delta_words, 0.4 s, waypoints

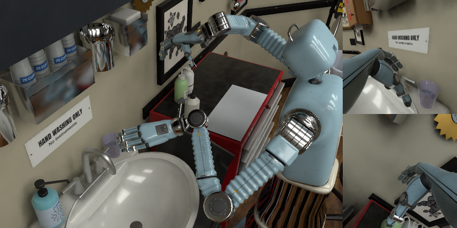R 30 677 1204, 0 100 0, -87 0 49, 108, tips 16 23 126, 25 155 127, 7 155 127, -11 156 122, -28 156 103. L -125 823 901, -46 76 47, 85 22 48, 93, tips 16 -34 127, 25 -144 127, 6 -144 127, -11 -145 122, -28 -147 106. Camera 988, 1 62 78, 100 -1 0

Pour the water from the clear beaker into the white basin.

R right 0 tipaway 0 L left 2 down 34 away 22 tipaway 8 ccw 15 tipleft 1 close 1t500500500m500500500r500501500
